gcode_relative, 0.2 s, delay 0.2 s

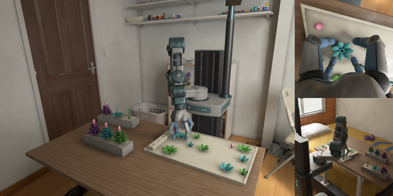R 449 58 29, -2 5 -100, 54 84 4, 76, tips 0 -48 157, 47 0 157, 0 47 157, -48 0 158. Base. Camera 1450 539 601, -78 -55 -30, -57 82 -4

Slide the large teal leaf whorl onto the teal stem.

G91 G1 X0.0 Y0.0 Z0.0 A0.0 B0.0 C0.0 S63.2
M100 (thumb) 0.0 2.7 0.0
M100 (index) -2.3 0.0 0.0
M100 (middle) 0.0 -2.9 0.0
M100 (ring) 3.0 0.0 0.0
